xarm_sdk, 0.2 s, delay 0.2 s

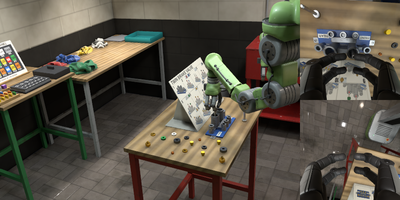R 266 -491 127, 0 0 -100, -29 96 0, 16, tips 19 -16 131, 18 16 131, -18 16 131, -18 -17 131. L 426 -55 112, 0 0 -100, -3 100 0, 15, tips 18 16 130, 18 -15 130, -18 -15 130, -18 15 130. Base. Camera -116 1402 882, 49 -77 -41, -86 -50 -9
right.set_servo_cartesian([266.1, -490.9, 126.9, 179.9, 0.1, -163.3])
right.set_gripper_position(108)
right.move_thumb(18.6, -16.0, 130.6)
right.move_index(18.4, 16.1, 130.7)
right.move_middle(-18.4, 16.5, 130.7)
right.move_ring(-18.4, -16.6, 130.6)
left.set_servo_cartesian([426.3, -55.0, 111.6, 179.9, -0.1, -178.5])
left.set_gripper_position(100)
left.move_thumb(18.4, 15.6, 130.4)
left.move_index(18.4, -15.2, 130.2)
left.move_middle(-18.4, -15.3, 130.4)
left.move_ring(-18.4, 15.3, 130.5)
base.move(0.0, 0.0, 0.0)

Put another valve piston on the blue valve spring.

right.set_servo_cartesian([265.7, -491.3, 126.8, 179.9, 0.1, -163.3])
right.move_thumb(18.6, -15.9, 130.2)
right.move_index(18.4, 16.5, 130.3)
right.move_middle(-18.4, 17.1, 130.7)
right.move_ring(-18.4, -16.6, 130.4)
left.set_servo_cartesian([372.9, -120.7, 100.2, 179.7, 0.0, -179.0])
left.set_gripper_position(99)
left.move_thumb(18.4, 15.5, 130.1)
left.move_index(18.4, -15.3, 130.1)
left.move_middle(-18.4, -15.7, 130.7)
left.move_ring(-18.4, 15.8, 130.7)
base.move(-0.1, 0.0, 0.0)
